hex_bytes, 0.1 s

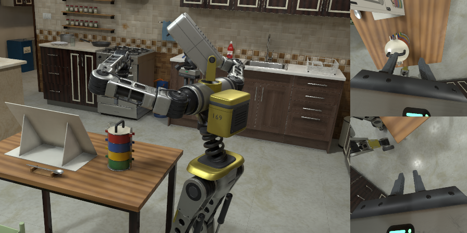R 100 470 1830, 0 100 -1, -76 1 65, 24. L -230 470 1565, 0 100 0, 64 0 77, 54. Base. Camera 786, 2 32 95, 100 -6 0

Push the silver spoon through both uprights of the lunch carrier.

800800800800800800C7F7DF72A8628028007C681A800800800
